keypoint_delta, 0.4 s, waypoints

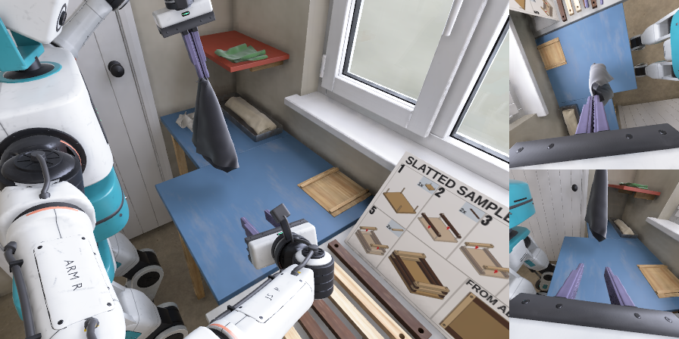R 1 525 454, -33 47 82, 93 0 37, 50. L -139 286 752, 17 98 10, -88 19 -43, 2. Base. Camera 1452, 0 63 77, 100 1 0

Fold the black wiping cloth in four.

R500500500496499499504499502 L502488483509498501499499500 B500500500
